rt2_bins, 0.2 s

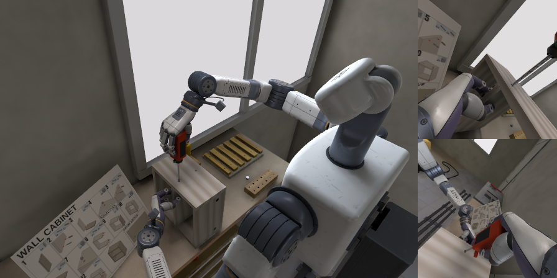R 483 128 415, -3 8 -100, 0 100 8, 36, tips 11 19 124, 21 69 126, 4 71 126, -12 62 122, -28 63 109. L 488 139 191, -1 -99 -17, -100 1 -1, 10, tips 15 -32 124, 24 -57 125, 6 -58 125, -10 -43 56, -22 -42 51. Base. Camera -71 545 1031, 54 -55 -64, -69 -73 4

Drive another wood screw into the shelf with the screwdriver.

0 127 128 127 128 128 128 199 128 128 128 128 128 128 128 128 128 128 128 128 128 128 128 128 128 128 128 128 128 255 128 128 128 128 128 128 128 128 128 128 128 128 128 128 128 128 128 128
